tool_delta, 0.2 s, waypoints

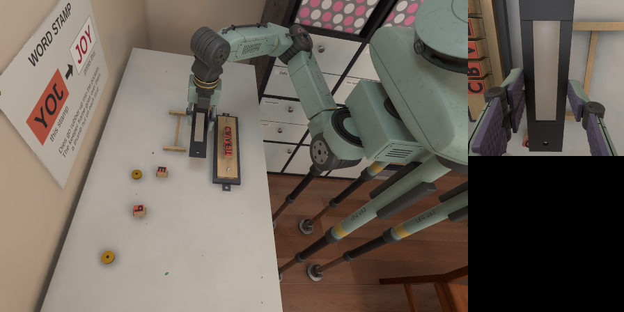R 4 580 536, -2 100 1, -100 -2 -3, 47. Base. Camera 658, 15 80 58, 98 -18 0

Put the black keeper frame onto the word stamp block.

R527416498502501500489 B500500500
